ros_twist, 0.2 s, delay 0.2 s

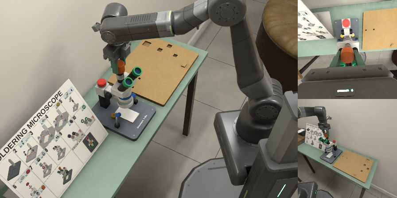R 264 499 290, 0 1 -100, 80 -60 0, 41. Base. Camera -688 505 1236, 63 -8 -77, -13 -99 -1

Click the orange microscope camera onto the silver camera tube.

twist: {linear: {x: 0.003, y: -0.004, z: -0.004}, angular: {x: 0.00, y: 0.00, z: 0.00}}
gripper: {position: 0.031}
cmd_vel: {linear: {x: 0.000, y: 0.000}, angular: {z: 0.00}}
